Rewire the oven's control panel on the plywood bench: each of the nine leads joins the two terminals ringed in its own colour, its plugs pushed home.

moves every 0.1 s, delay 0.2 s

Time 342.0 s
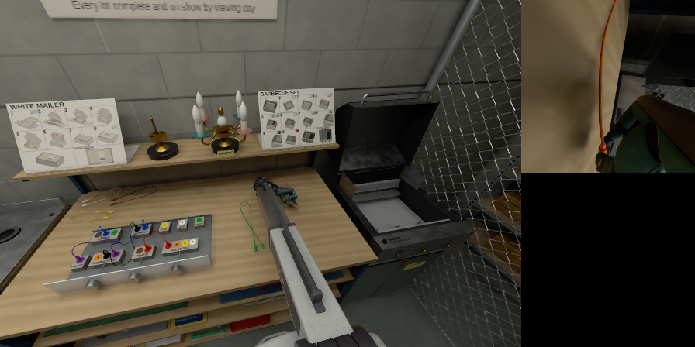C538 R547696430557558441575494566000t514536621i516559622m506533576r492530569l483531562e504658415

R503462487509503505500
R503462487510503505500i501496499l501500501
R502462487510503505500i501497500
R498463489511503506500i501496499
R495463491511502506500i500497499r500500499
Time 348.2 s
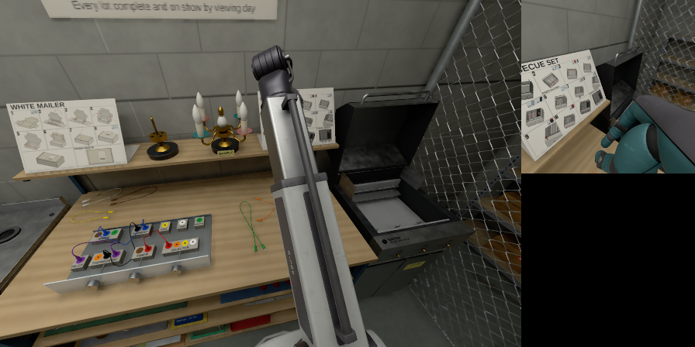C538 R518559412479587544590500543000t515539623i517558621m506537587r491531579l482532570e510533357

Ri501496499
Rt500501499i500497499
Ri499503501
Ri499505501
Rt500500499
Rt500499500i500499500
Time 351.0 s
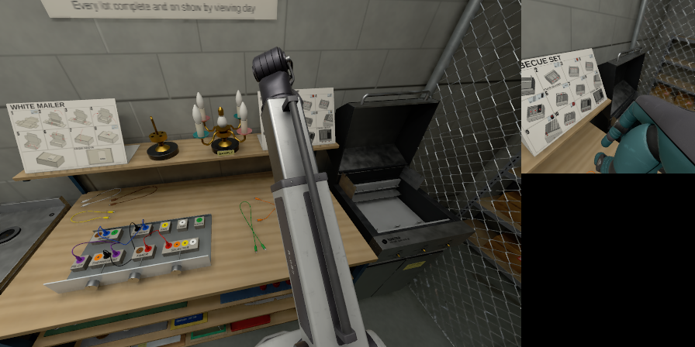C538 R518563409479590538586499551001t515533622i516563622m506536587r491531579l482532570e511536355

R495535480488471490500i500501500
R495535482488470489500
R495533485489469489500
R494532486490469489500
R494531488491468490500
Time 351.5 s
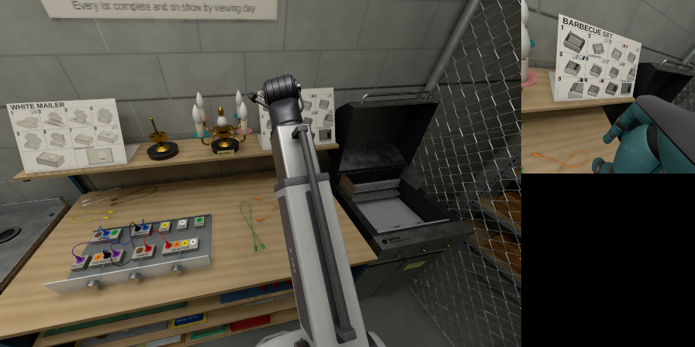C538 R515581397485598509548499588008t515529622i515566623m506536587r491531579l482532570e516548348

R495530490492468490500
R495528492493468491500
R495528494494468492500
R496527496495468492500
R496526498496467492500
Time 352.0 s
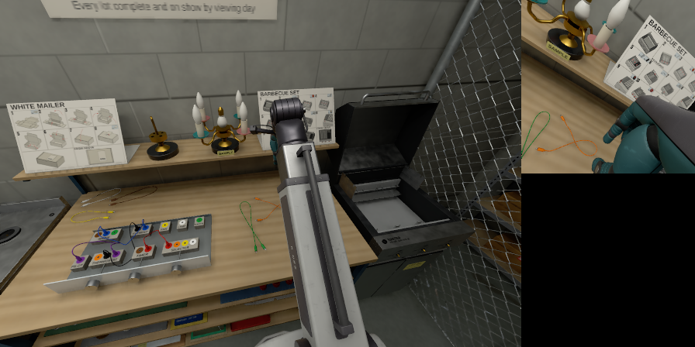C538 R512595391502600493496507600008t515528622i515566623m506536587r491531579l482532570e520557347

R495526502497467494500
R495526505499467495500
R495525510502466495500
R494524516504466496500
R493523525507467498500
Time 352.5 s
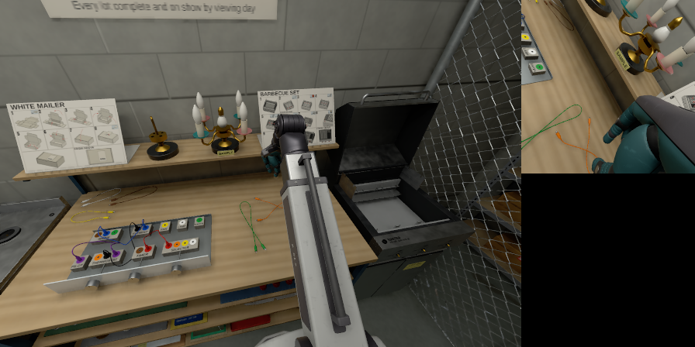C538 R510611392520598498436515575008t515528622i515566623m506536587r491531579l482532570e523569353

R493523531510468499500
R492526534511468499500
R492530534511468499500
R493534531509468500500
R494538526506467501500
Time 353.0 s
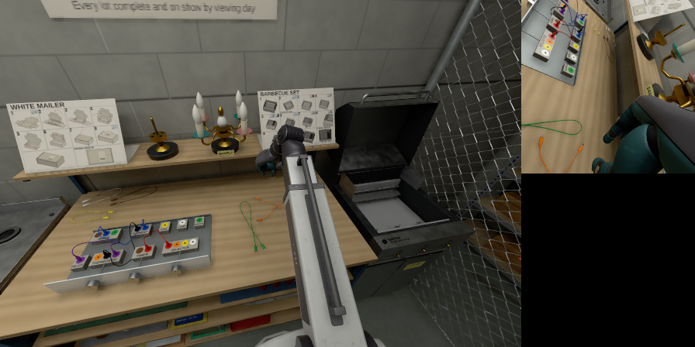C538 R506623406517596523406509533008t515528622i515566623m506536587r491531579l482532570e526579364

R494541521504466502500
R494543520504466504500
R494545524506468506500
R493548531509469509500
R494551536512472511500
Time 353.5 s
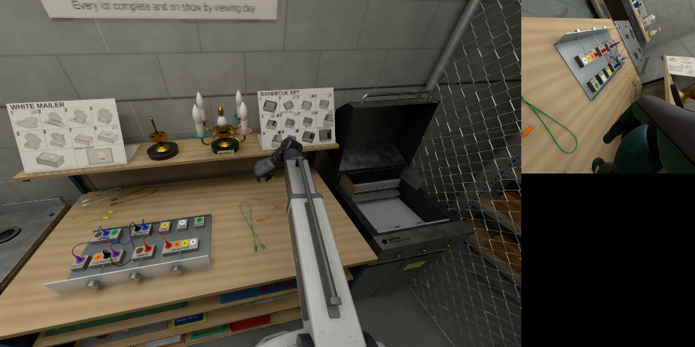C538 R501644419493592538404504473008t515528622i515566623m506536587r491531579l482532570e531597385

R495553539514477512500
R495554538514481512500
R497554537513484512500
R499551531511488510500
R499547524509491508500
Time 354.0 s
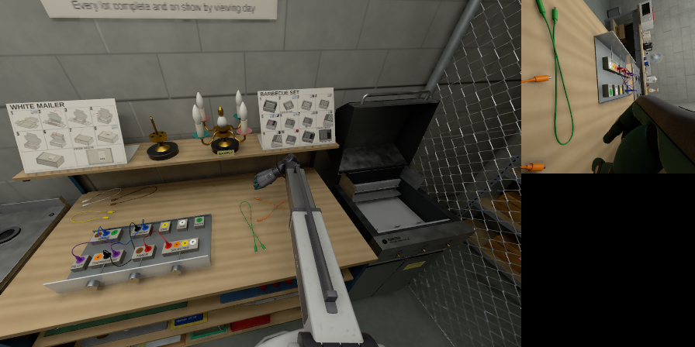C538 R496672439456577547425498434008t515528622i515566623m506536587r491531579l482532570e536627409

R499537515505495505500
R500527506
R501515501501500500500
hold
R500500500
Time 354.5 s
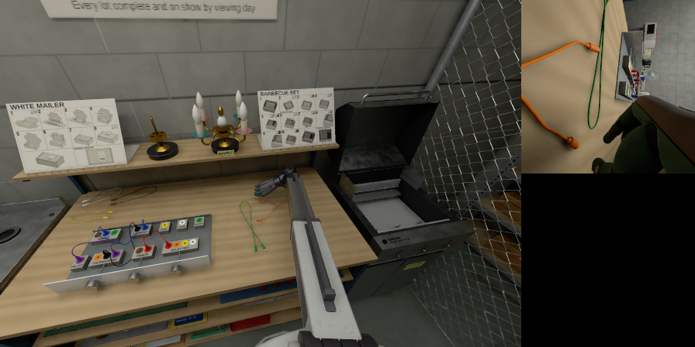C538 R496692448443566549433497426008t515528622i515566623m506536587r491531579l482532570e540651422

R500500500
hold
hold
R499506502499499497500
R497513503497498494500
R496516504497497494500
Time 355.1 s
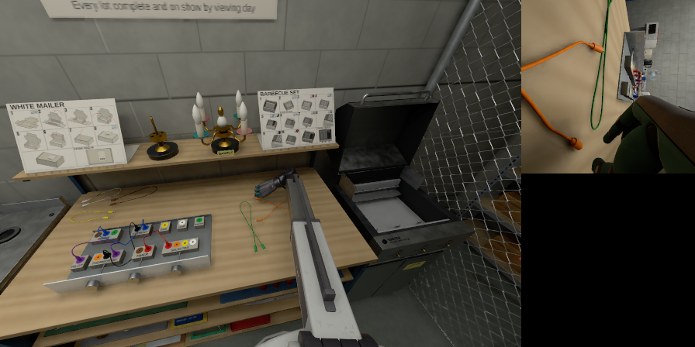C538 R496694448444567549434499425008t515528622i515566623m506536587r491531579l482532570e539652422

R497515503497498494500
R499513502498499496500
R500510501
R501508500
R501506500
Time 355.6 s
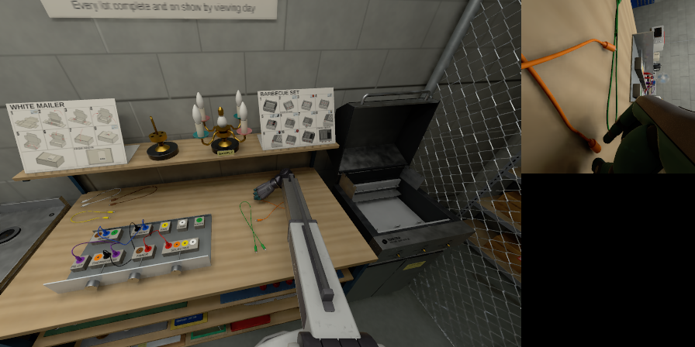C538 R495701449449574544436501423008t515528622i515566623m506536587r491531579l482532570e536655426

R500505500
R500503501
R500502501
hold
hold
Rt501503500i500499500
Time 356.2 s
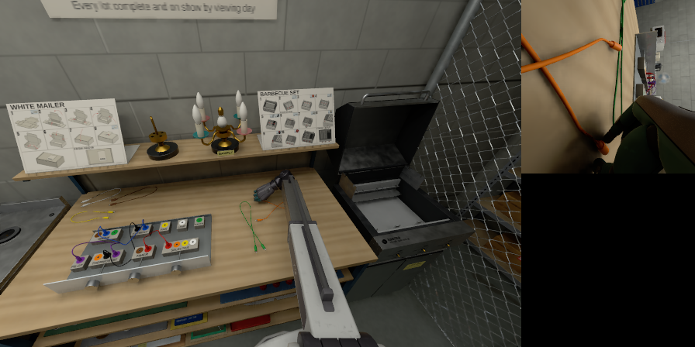C538 R495703449448573544436501423008t514529622i515567623m506536587r491531579l482532570e536658426

Rt501505500i500498500
Ri500497500
Rt501505500i500496499
Rt502505500i501495499
hold
Rt501504500i500499500
Rt502505500i500501501
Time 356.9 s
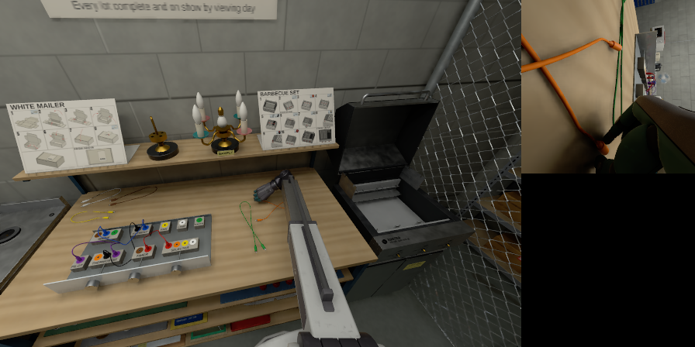C538 R495703449448573544436501423001t513534622i516564622m506536587r491531579l482532570e536658426

Rt502505500
R500502500t502505500i500499500
Rt502506500i501497500
Rt502507499i501496499
Ri501495499
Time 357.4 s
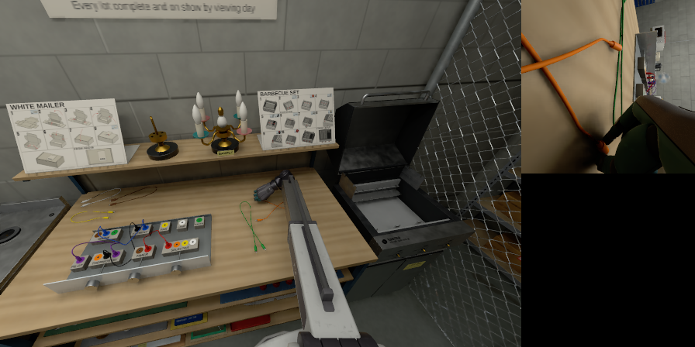C538 R495703449448573544436501423000t513537623i516564622m506537587r491531579l482532570e536658426

Rt502505498i500496499
Rt503506498i500502501m500499499r500500499
Rt503511496i500498500m500498497r500499497l501500499
Rt503515494i501493498m500498496r501499496l501499496
Ri501491498m500498496l502499496
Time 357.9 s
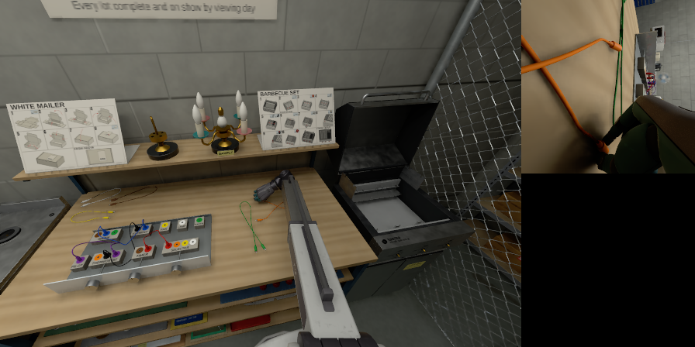C538 R495703449448573544436501423000t513539623i516563622m506537587r491531578l482532570e536658426

R500501501t503514495i502490498m500498496r500499496l502499496
R500500501m500498496r500499496l502500496
R500498501m500498496r500499496l501499496
R500495501t502514495i501489497m500498496r500499496l501499496
R500492500t501510497i500494499m500498496r500499496l500499496
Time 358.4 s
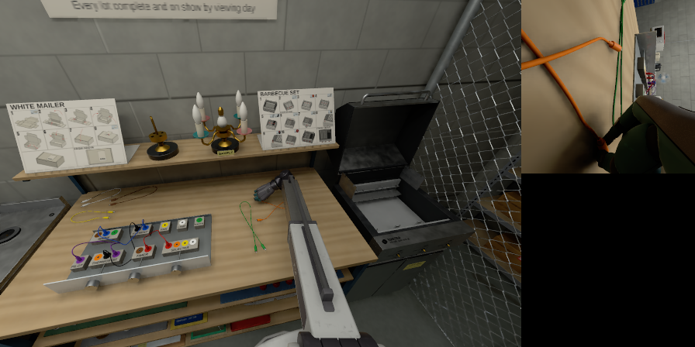C538 R495703449448574544436501423000t514540622i516562622m506536584r492530573l484531564e536658426

R500491500t500507498i500497499m500498496r500499496
R500493500m500499496r500500496l500501499
Rm500499496l500501501
Ri501495499l500501502
hold
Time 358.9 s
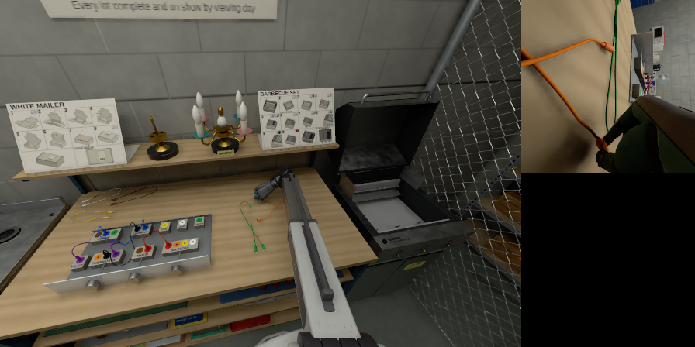C538 R494700449449574544436501423000t514540623i516563622m506536580r492529568l483530559e536655426

Rt500506498m501498498r500501499l500500502
R505497500500501500500
R514493499500504500500
R526493495501507500500
R539498488501510500500
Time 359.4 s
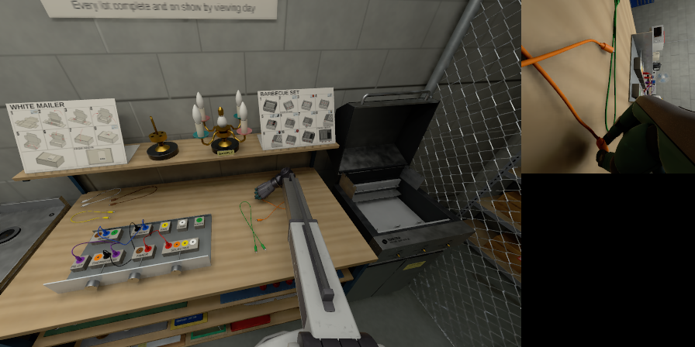C538 R496699449449574545435501424000t514540623i516563622m507535578r492530568l483531561e536654426

R545502479500510500500
R543505470500507500500t499507498m500499498
R537506466t499508497i501493498m500499497
R530506467t499510496i501492498m500499496r500500497l501500499
R523508474t500511496i501491498m500499496r500500496l501500498
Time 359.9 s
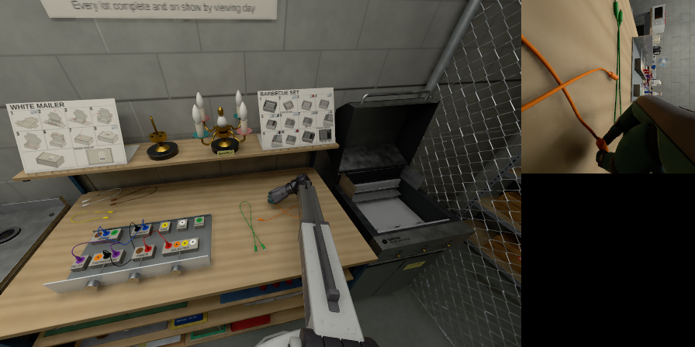C538 R517699438456573553424502435000t514540623i516563622m507535578r492530568l483531561e553653411

R515511484t500512496i501489498m500499496
R508510492t500510497i501490498m500499496r499499496l501500498
Rt501506498i501494499l501500500
Ri501496499m500498498r499500499l501500502
Rm500499500r500501501l501500503
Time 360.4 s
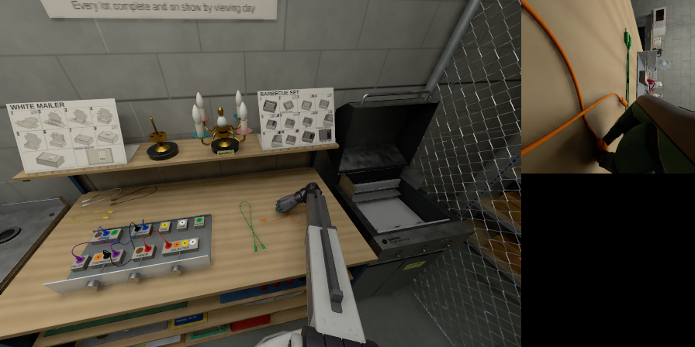C538 R526703428456573553424502434000t513540623i516562622m506534574r492529565l483531557e562657399

Rm500499502r500501502l501500504
Rl500500502
Rt500503499i500498499m500500501
Rt499500500i499500500m500500499r500499498l500500498
Rt500499500i500501500
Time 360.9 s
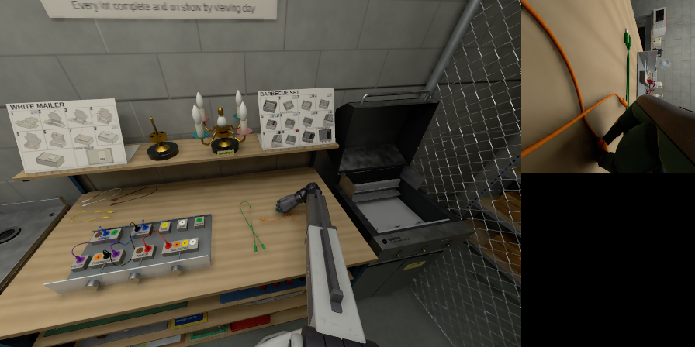C538 R526703428456573552425502434000t514540623i516563622m506534575r492530568l483530560e562657399

Rt500499500
Rt500499500i500501500
Rt500498500i500501500
Rt500495499i500505500m500500501r500500501l500500502
Rt501491499i500505500m500501503r499501505l500501506
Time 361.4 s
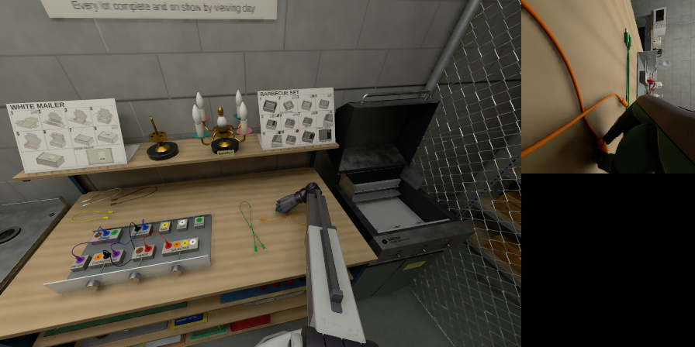C538 R526703428456573552425502434000t513538623i516565623m506534574r492529566l482530558e562657399

Ri499505500m500500507r499501506l500500505
Rt501494500i499504500m500501507l500501508
R500491499m500502505r500501503l500501506
R499477498499501499500t501499500i500499500m500501503r500501503l500501506
R498469485492504494500m500501503r500501503l500502505
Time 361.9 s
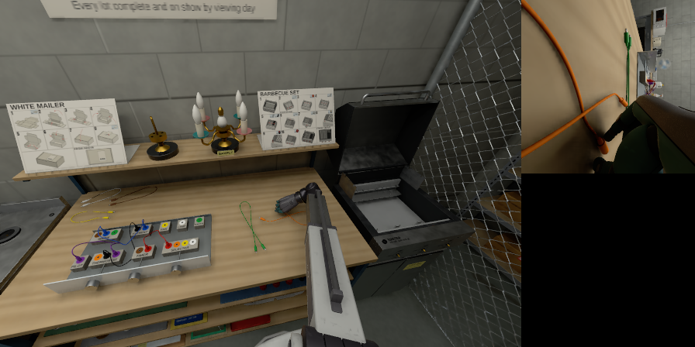C538 R526703428456573552425502434008t514529622i515570623m506534581r492530572l482531565e562657399

R496469468484509488500i500497500m500501503r500501503l501501502
R496474459479513483500i500497500m500501503r500500502l501501502
R498482459478516481500i500497500r500500502
R501487465480519480500m500500502
R503490472482521480500
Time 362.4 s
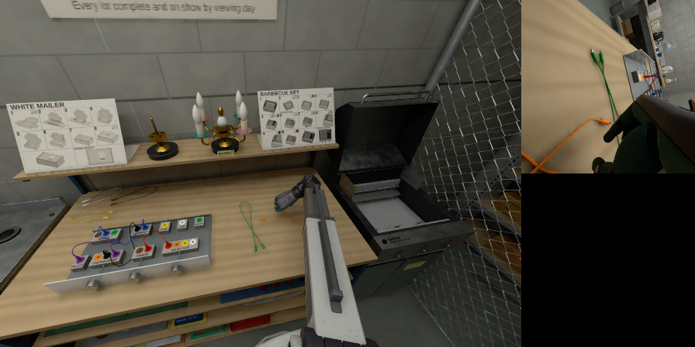C538 R525689414479590537416503446007t515529622i515568623m506536585r492531577l482532570e555640390

R505492480487523481500
R507493489492526481500
R507493497496528482500
R506493503499529483500
R506494503500529483500
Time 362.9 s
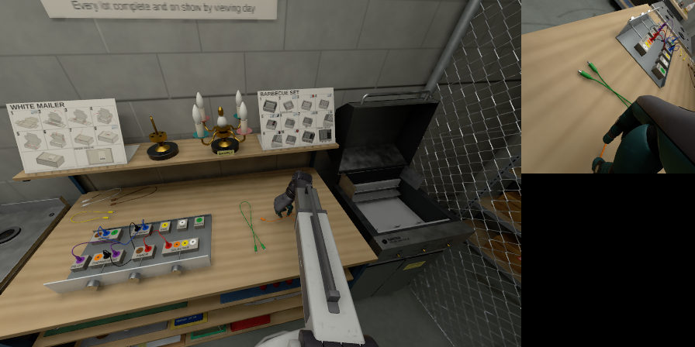C538 R530684401524596512405526483007t515529622i515566623m506536587r492531578l482532570e543628380

R506494501500530483500
R505495497499530484500
R505495493496529484500
R505496488494529484500
R504496486492528483500
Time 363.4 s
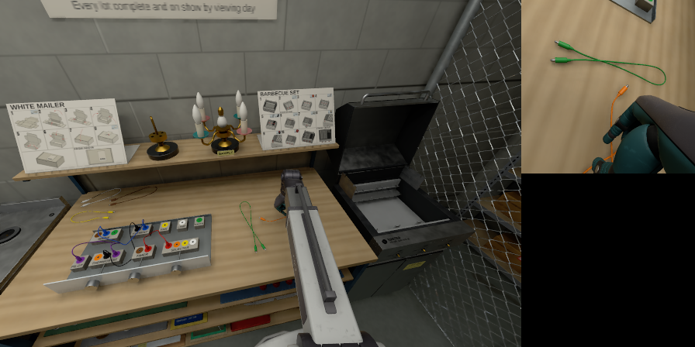C538 R534680399555582484425557534007t515529622i515566623m506536587r492531578l482532570e530623376

R503495486492528482500
R502495488493528482500
R501496494497527481500
R500498502501526480500
R498500511505525479500
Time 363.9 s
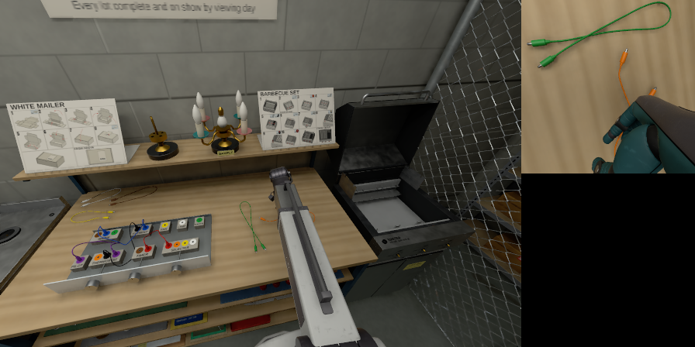C538 R536677391559559445472579555007t515529622i515566623m506536587r492531578l482532570e520624381

R496502518509524478500
R495505523513522478500
R494507527515520478500
R493509530517519478500
R491511533518518479500
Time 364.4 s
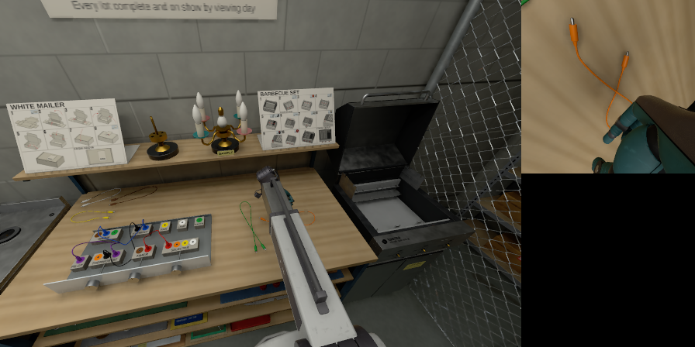C538 R534678398553548430525570567007t515529622i515566623m506536587r492531578l482532570e510629390

R489513535520516479500
R487515537521515478500
R486518537521512480500
R486520536519509482500
R488519530516506486500
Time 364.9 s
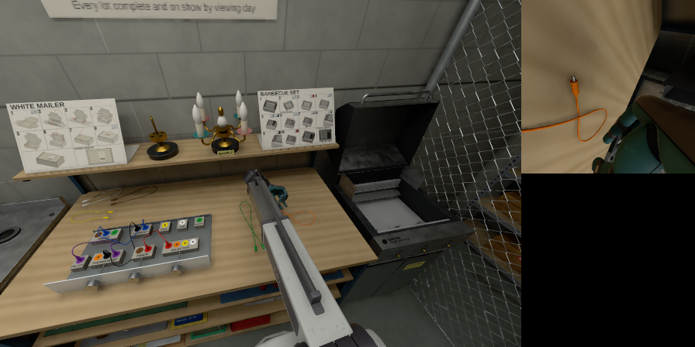C538 R528686419551553432570520569007t515529622i515566623m506536587r492531578l482532570e491646409

R490516523512504490500
R495510514507502494500
hold
R500501501
hold
